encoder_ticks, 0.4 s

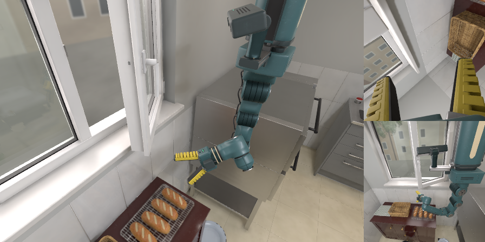R joints -16 -5 10 122 -52 -87 -28, 403 -111 1384, 62 -64 -45, -8 52 -85, 92. Torso joints 650. Base. Camera 818 145 1972, -68 -44 -58, -56 83 4
1862,1994,2165,3439,1451,1059,1732,92,650,0,0,2048

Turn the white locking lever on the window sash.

1867,1987,2173,3474,1347,1085,1857,92,650,0,0,2048
